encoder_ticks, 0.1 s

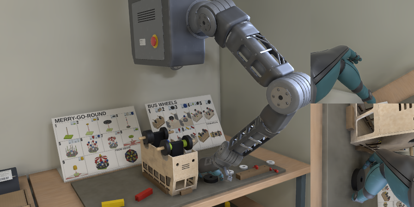R joints 18 50 -103 102 51 5 -94, 127 -69 29, 51 43 -74, -64 77 0, 49, tips 15 3 124, 15 91 126, 7 43 74, -10 40 66. L joints 49 34 -27 125 40 -115 44, 495 190 552, 0 0 -100, -100 0 0, 96, tips 15 12 123, 21 -106 124, 4 -106 125, -13 -107 122. Torso joints 581. Base. Camera -603 -1075 589, 43 88 -19, 89 -45 -6
2255,2615,873,3203,2627,2100,974,49,15,3,124,15,91,126,7,43,74,-10,40,66,2609,2435,1743,3475,2505,739,2548,96,15,12,123,21,-106,124,4,-106,125,-13,-107,122,581,0,0,2048

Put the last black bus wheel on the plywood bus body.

2262,2610,864,3194,2626,2106,980,50,15,2,124,15,91,126,7,43,74,-10,40,66,2609,2435,1743,3475,2505,739,2549,96,15,12,123,21,-106,124,4,-106,125,-13,-107,122,581,0,0,2048
